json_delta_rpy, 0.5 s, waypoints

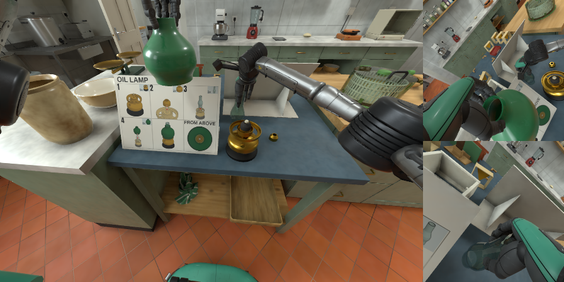R 709 -55 154, 1 0 -100, 100 -3 1, 31, tips 16 24 124, 22 69 125, 4 72 125, -12 65 122, -28 67 109. L 570 159 432, 0 -1 -100, -89 45 0, 47, tips 16 -18 124, 20 -79 125, 5 -81 126, -13 -72 122, -27 -75 109. Base. Head 5 37. Camera 142 8 458, 71 7 -70, 9 -100 -1

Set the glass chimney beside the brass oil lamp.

{"right": {"position": {"x": -0.6, "y": -0.3, "z": -3.8}, "rotation": {"roll": 0.0, "pitch": -0.1, "yaw": 0.0}, "grip": 0.17, "thumb": {"thumb_x": 2.0, "thumb_y": 25.9, "thumb_z": -8.8}, "index": {"index_x": -1.2, "index_y": -15.3, "index_z": -4.1}, "middle": {"middle_x": 0.0, "middle_y": -9.7, "middle_z": -3.2}, "little": {"little_x": 0.1, "little_y": -0.1, "little_z": 0.0}}, "left": {"position": {"x": -0.9, "y": -0.1, "z": 1.3}, "grip": 0.33, "thumb": {"thumb_x": 2.8, "thumb_y": -40.1, "thumb_z": -14.1}, "index": {"index_x": -1.2, "index_y": 25.2, "index_z": -5.9}, "middle": {"middle_x": 1.1, "middle_y": 16.9, "middle_z": -4.2}, "ring": {"ring_x": 0.8, "ring_y": 1.3, "ring_z": -0.3}, "little": {"little_x": 0.1, "little_y": 0.2, "little_z": 0.0}}}
